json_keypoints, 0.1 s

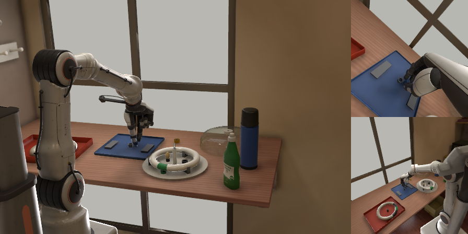R 609 79 812, -2 0 -100, 95 31 -1, 8, tips 21 53 176, 34 82 178, 9 82 178, -14 57 87, -30 57 79. Base. Camera -749 -806 1433, 85 43 -31, 44 -90 -3
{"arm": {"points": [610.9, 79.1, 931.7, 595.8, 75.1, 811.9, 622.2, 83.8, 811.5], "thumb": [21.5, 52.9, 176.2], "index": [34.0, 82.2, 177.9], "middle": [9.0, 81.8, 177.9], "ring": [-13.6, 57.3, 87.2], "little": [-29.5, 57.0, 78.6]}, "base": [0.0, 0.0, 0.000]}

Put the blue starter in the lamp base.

{"arm": {"points": [610.9, 79.1, 931.6, 599.5, 76.4, 811.7, 618.5, 82.6, 811.4], "thumb": [22.2, 62.7, 173.3], "index": [33.1, 78.1, 176.2], "middle": [8.8, 75.8, 175.2], "ring": [-13.7, 58.3, 83.2], "little": [-29.5, 57.0, 75.6]}, "base": [-0.1, 0.0, 0.000]}
